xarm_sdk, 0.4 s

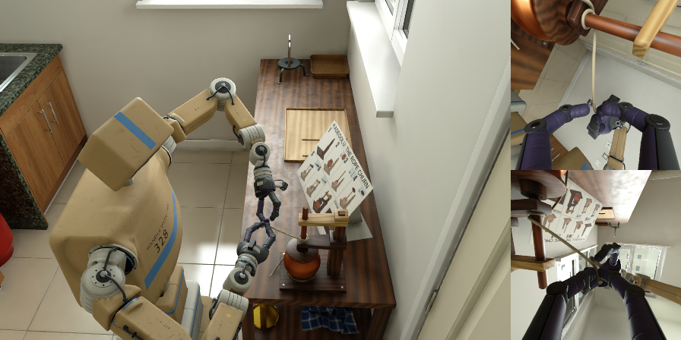R 387 65 269, 28 96 -8, -96 28 0, 0, tips 0 -6 147, 0 8 148. L 403 89 260, 17 -87 -47, 52 -33 79, 14, tips 0 15 130, 0 -15 130. Base. Camera 435 -825 1273, -6 75 -65, 100 6 -3
right.set_servo_cartesian([387.1, 65.2, 268.7, 178.8, 85.2, -107.3])
right.set_gripper_position(0)
right.move_thumb(0.0, -5.6, 146.8)
right.move_index(0.0, 8.4, 147.7)
left.set_servo_cartesian([402.5, 89.0, 260.3, 120.7, 22.9, 24.4])
left.set_gripper_position(95)
left.move_thumb(0.0, 15.4, 130.0)
left.move_index(0.0, -15.4, 130.3)
base.move(0.0, 0.0, 0.0)

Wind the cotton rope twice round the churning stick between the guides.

right.set_servo_cartesian([387.6, 64.3, 268.5, 178.5, 85.2, -107.6])
right.move_thumb(0.0, 5.9, 140.9)
right.move_index(0.0, -9.5, 139.6)
left.set_servo_cartesian([409.0, 64.7, 242.7, 121.0, 24.3, 25.5])
left.set_gripper_position(85)
left.move_thumb(0.0, 14.9, 130.2)
left.move_index(0.0, -14.4, 130.3)
